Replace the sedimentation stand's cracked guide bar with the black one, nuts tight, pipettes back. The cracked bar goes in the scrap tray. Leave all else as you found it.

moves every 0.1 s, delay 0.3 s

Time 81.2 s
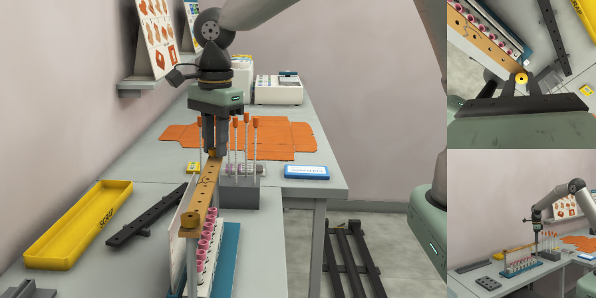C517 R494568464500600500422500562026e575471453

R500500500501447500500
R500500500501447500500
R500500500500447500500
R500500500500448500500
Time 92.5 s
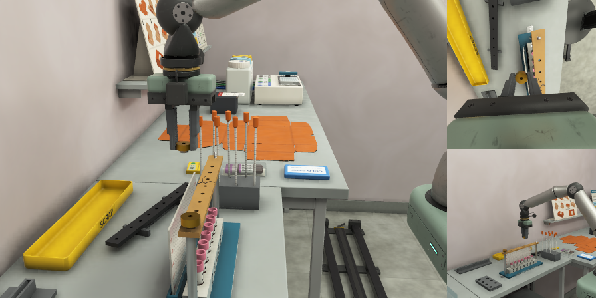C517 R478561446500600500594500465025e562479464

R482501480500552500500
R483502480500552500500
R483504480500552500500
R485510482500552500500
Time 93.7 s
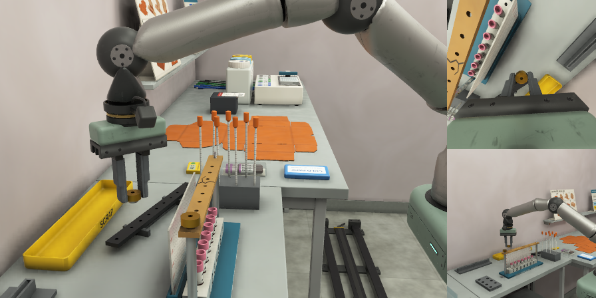C517 R460579425501600500408501461025e546501439

R498544499500512500500
R500535500
R500525500
R500514500
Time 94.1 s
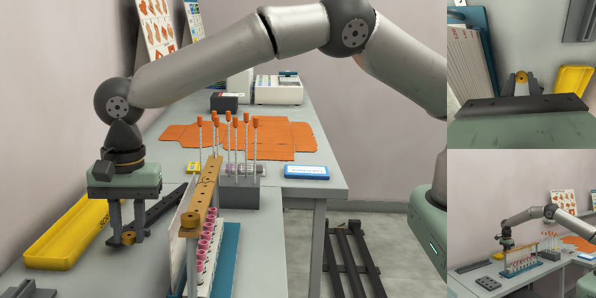C517 R458598423500600500400500507025e542510435

R500508500
hold
hold
hold
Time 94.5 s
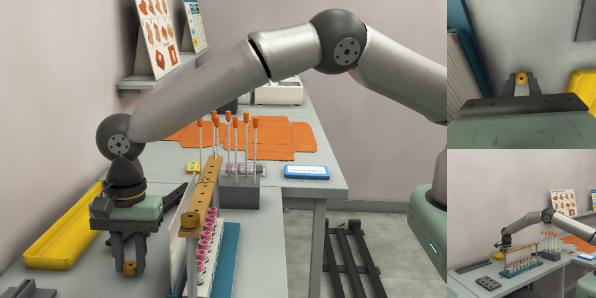C517 R458608423500600500400500509025e540513434

R500500500500501500510
hold
R500500500500500500500
hold
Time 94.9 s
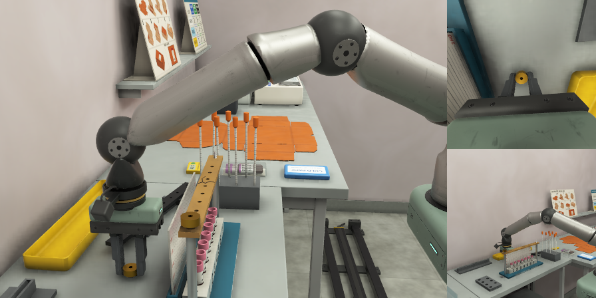C517 R458608423500600500400500510036e540513434

R500497500
R500492500
R500484500
R500474500
R500466500
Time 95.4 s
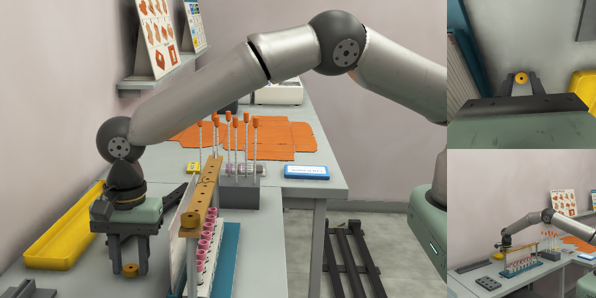C517 R458607423500600500400500510035e541513434

R500460500
R502456499
R504453496500502500500
R508452490500504500500
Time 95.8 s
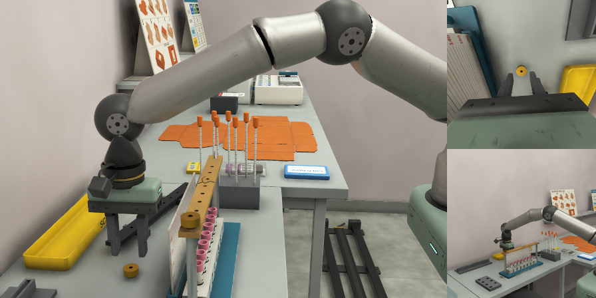C517 R458595423500600500400500510035e544507435

R513454484500505500500
R518459479500507500500
R522467476500508500500
R526477471500509499500
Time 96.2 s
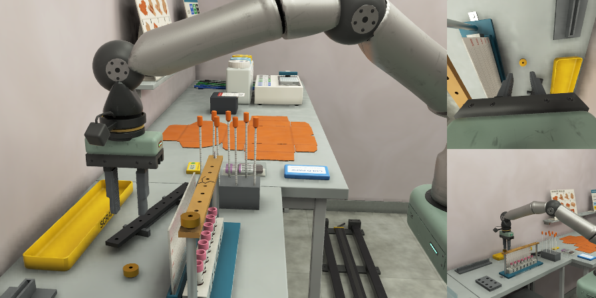C517 R461574420500600500401500514035e550498435

R530489466500509499500
R532498463500509500500
R532501463500509500500
R529504468500508500500
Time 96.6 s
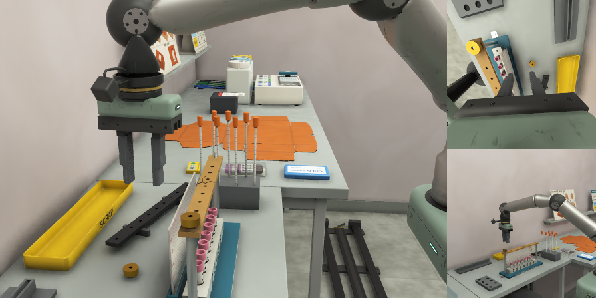C517 R471561408500600500404500526035e560490429

R521509476500505500500
R513512486500503500500
R505514494
R501513499
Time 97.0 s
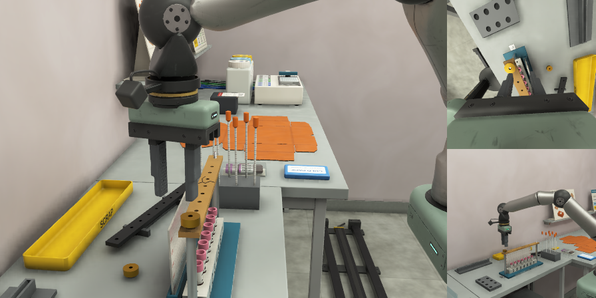C517 R484563393500600500408500538035e568486424

R500509500
R500505500
hold
hold
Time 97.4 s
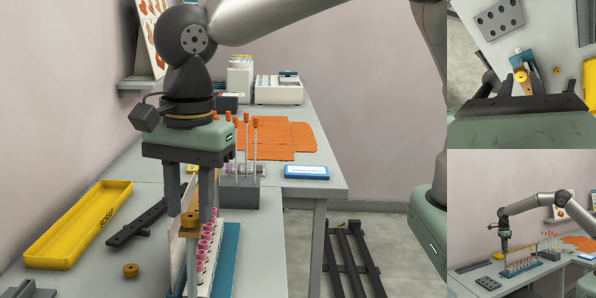C517 R487568391500600500408500540035e569486422

hold
R500500499
R500500499500500500465
hold
hold
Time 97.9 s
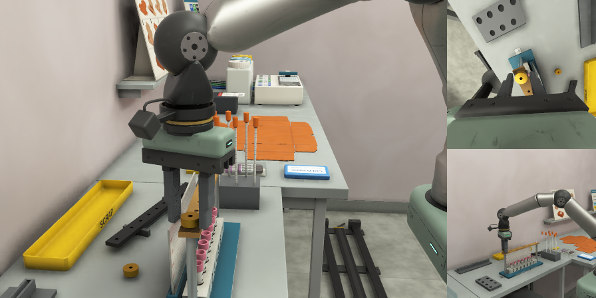C517 R487569391500600500408500540035e568487422

hold
R499500500500497500500
R499500500500478500500
R499500500500457500500
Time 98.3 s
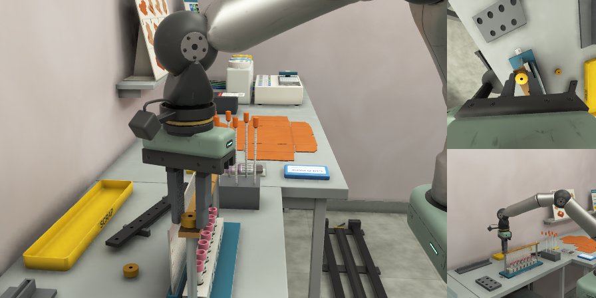C517 R487569391500600500408500540025e568487422

R499500500500448500500
R499500500500447500500
R499500500500447500500
R499500500500447500500
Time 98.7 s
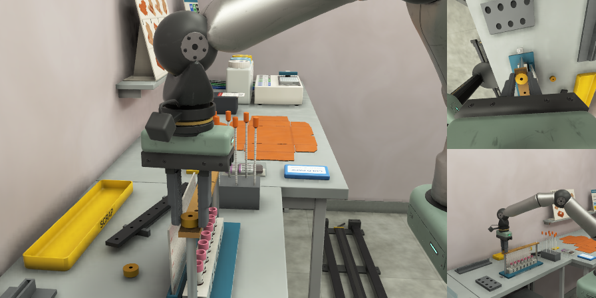C517 R487569391500600500400500498025e567486425

R499500500500447500500
R498500500500447500500
R498500500500446500500
R498500500500447500500
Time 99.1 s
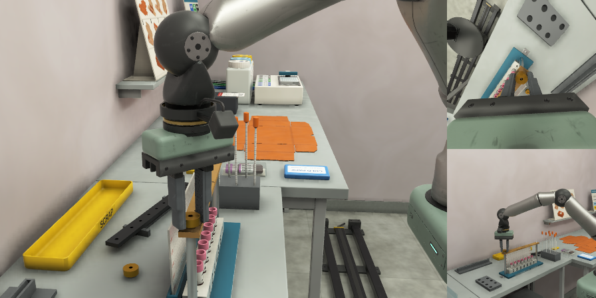C517 R487569391500600500432500427025e565485430

R498500500500447500500
R498500499500447500500
R498500499500447500500
R498500499500447500500e495502507
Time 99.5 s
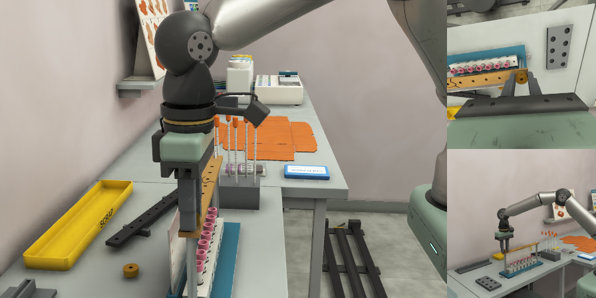C517 R487569391500600500506500400025e562485435

R498500499500447500500
R498500499500446500500
R499500499500446500500
R499500499500447500500
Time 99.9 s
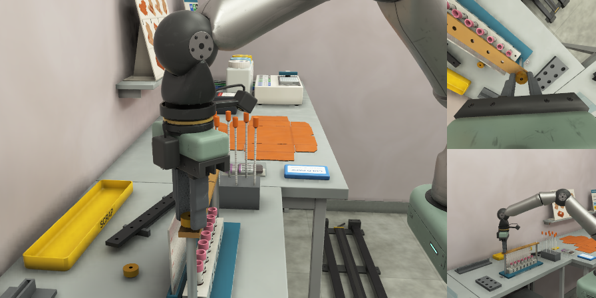C517 R487569391500600500576500435025e560486439

R499500499500447500500
R499500499499447500500
R499500498499447500500
R499500499500447500500
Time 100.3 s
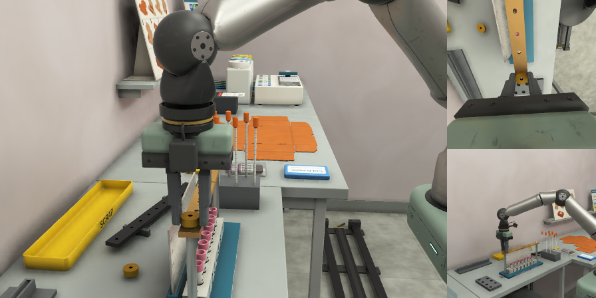C517 R487569391500600501600500510025e557487443

R500500499500446500500
R500500499500447500500
R500500499500447499500
R500500499500451499500
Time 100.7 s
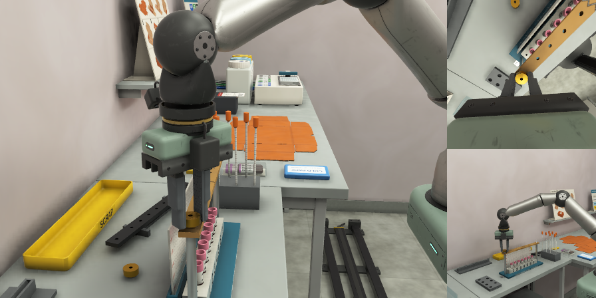C517 R487569391500600500562500578025e554489448

R500500499500469500500
R500500499500489500500
hold
hold
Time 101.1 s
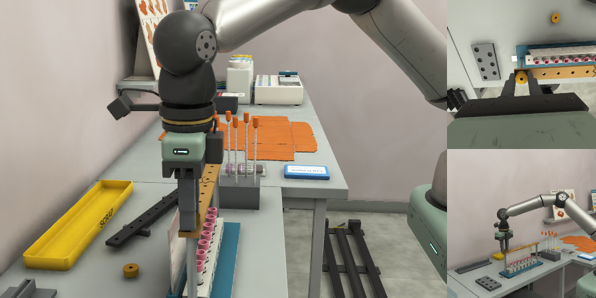C517 R487569391500600500493500600025e551491451

R500501499500500500510
hold
hold
hold
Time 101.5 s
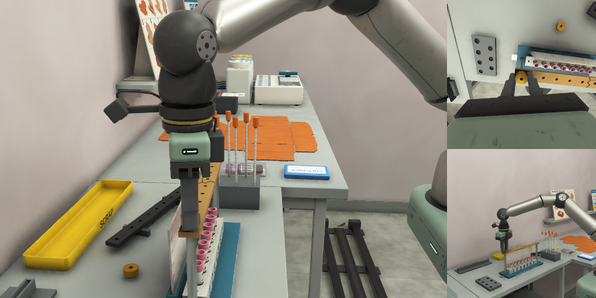C517 R487569391500600500488500599030e551491452

R500500501500513500500
R500500501500534500500
R500499500500548500500
R500499500500552500500
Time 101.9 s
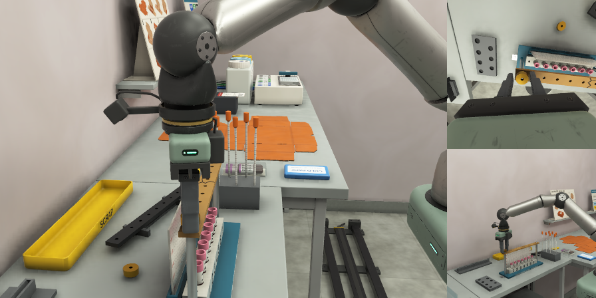C517 R487569391500600500496500600035e551491451

R500500500500552500500
R500500500500553500500
R500500500500553500500
R500499500500553500500
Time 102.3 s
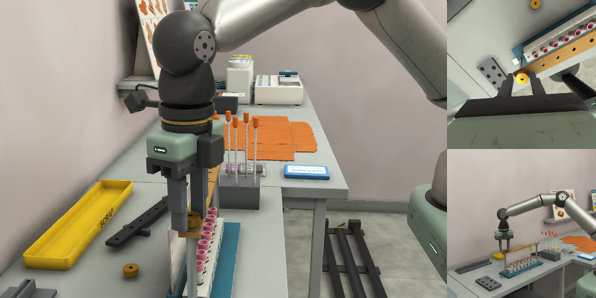C517 R487569391500600500566500575035e554489447

R500500500500553500500
R500500500500552500500
R500500500500552500500
R500500500500553500500
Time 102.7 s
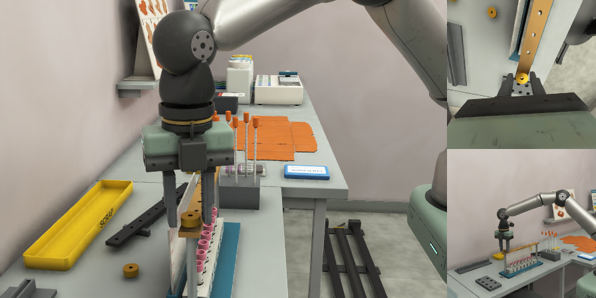C517 R487569391500600500600500504035e557487442

R500500500500553500500
R500500500500552500500
R500500500500552500500
R500500500500553500500
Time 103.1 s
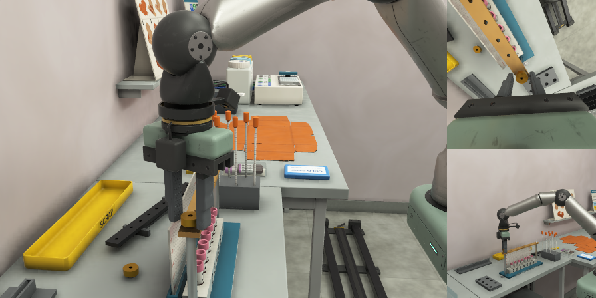C517 R487569391500600500572500431035e560486438

R500500500500553500500
R500500500500553500500
R500500500500553500500
R500500500500552500500
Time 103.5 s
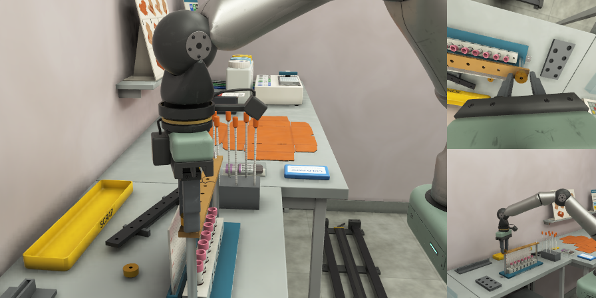C517 R487569391500600500500500400035e563486433

R500500500500552500500
R500500500500553500500
R500500500500553500500
R500500500500552500500
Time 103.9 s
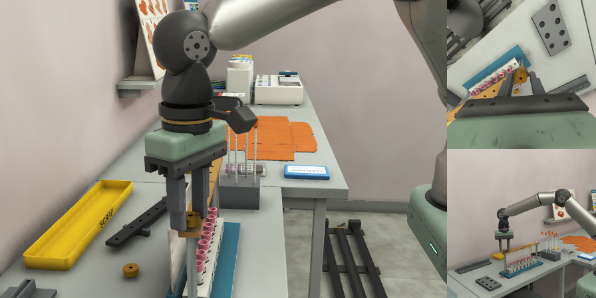C517 R487569391500600500428500430035e565486428

R500500500500552500500
R500500500500553500500
R500500500500541500500
R500500500500519500500
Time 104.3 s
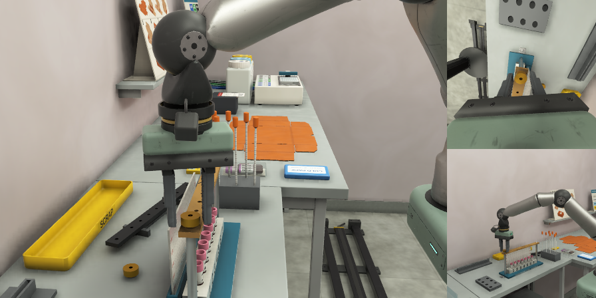C517 R487569391500600500400500503035e567487424

hold
hold
R500500500500500500487
hold
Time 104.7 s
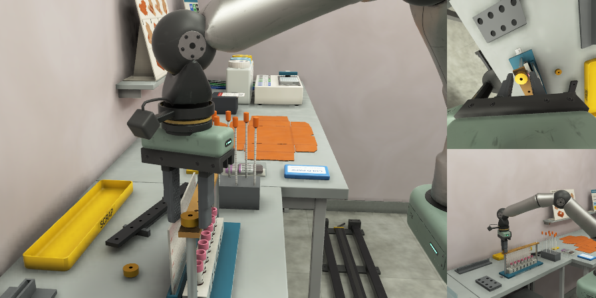C517 R487569391500600500408500540035e568487421

hold
hold
R499500500500488501500
R499500500500466501500
R499500500500452500500
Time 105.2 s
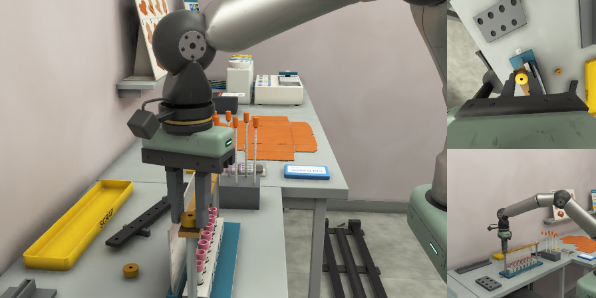C517 R487569391501600500408501540026e568487421

R499500501500448500500
R499500501500447500500
R499500500500447500500
R499500500500447500500
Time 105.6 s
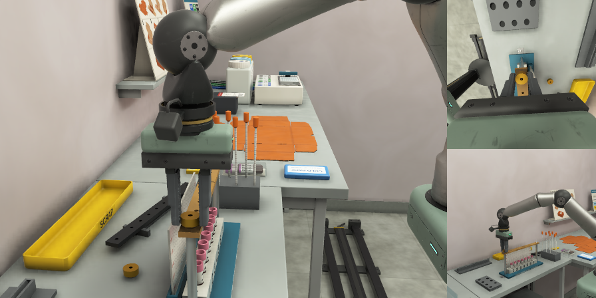C517 R487569391500600500401500488026e567486425

R498500500500446500500
R498500500500446500500
R498500500500447500500
R498500500500447500500
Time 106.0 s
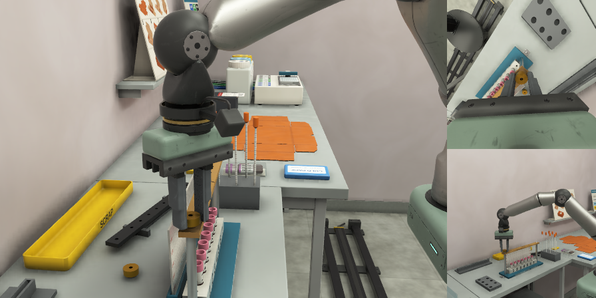C517 R487569391500600500440500420026e564486430

R498500500500447500500
R498500499499447500500
R498500499499447500500
R498500499499447501500
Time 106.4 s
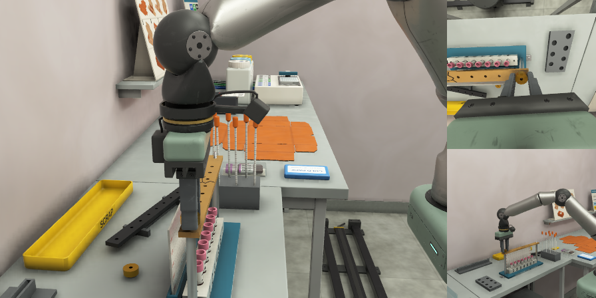C517 R487569391501600500516500401026e562486435

R498500499499446501500
R498500499500446500500
R499500499500447500500
R499500498499447500500
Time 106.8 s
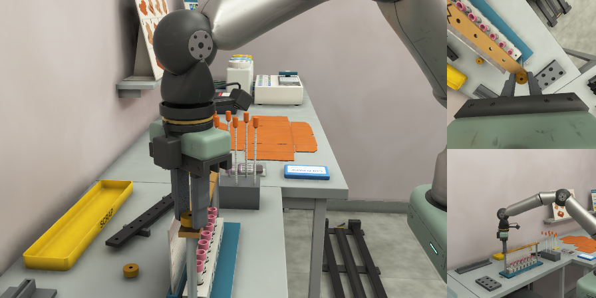C517 R487569391500600500582500443026e559486440

R499500498499447500500
R499500498499446500500
R499500498499446500500
R500500499500447500500
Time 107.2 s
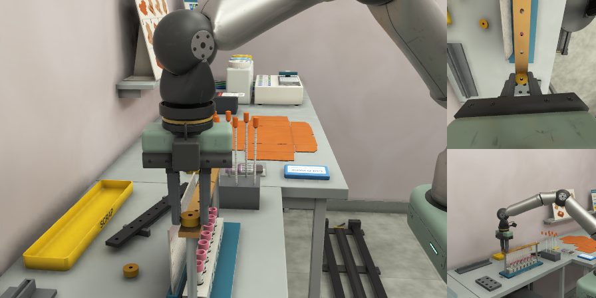C517 R487569391500600501598500520026e556487444

R500500499500447500500
R500501499500447500500
R500501499500447499500
R500501499500459499500
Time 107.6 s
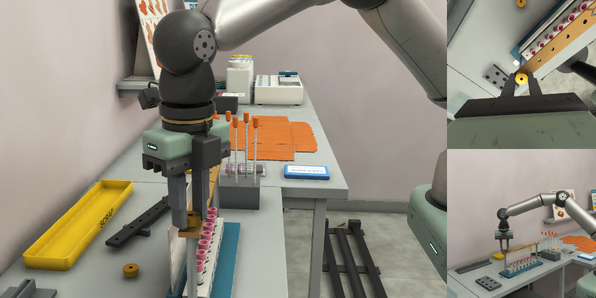C517 R487568391500600500553500585026e553489448

R500501499499481500500
R500501499499495500500
hold
hold
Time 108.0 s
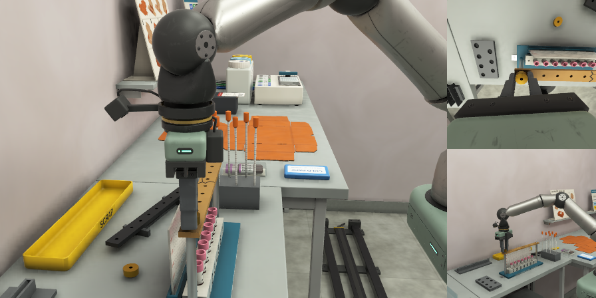C517 R487568391500600500490500599026e551491452

R500501499500500500510
R500501499500500500509
hold
hold
